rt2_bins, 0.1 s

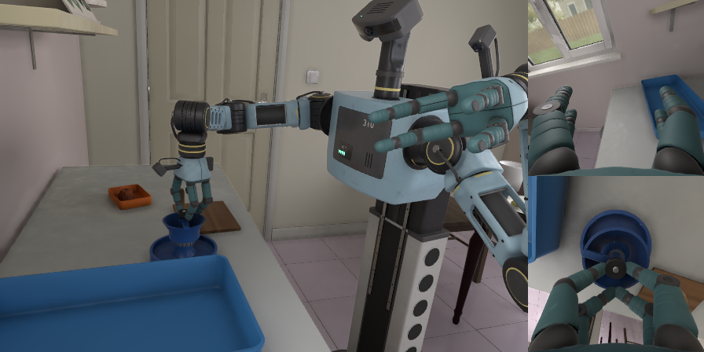R 518 -78 124, 0 0 -100, 24 -97 0, 19, tips 18 -17 130, 19 18 131, -19 4 126, -19 -6 127. L 413 439 423, 97 0 -22, -6 -96 -26, 112, tips 19 66 131, 19 -66 131, -19 -66 131, -19 66 131. Base. Camera 757 735 495, -44 -84 -31, -89 44 7

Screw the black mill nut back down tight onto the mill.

0 128 127 129 128 128 133 244 127 115 134 129 146 138 128 140 135 128 116 135 128 128 128 128 128 128 0 128 128 128 128 128 128 128 128 128 128 128 128 128 128 128
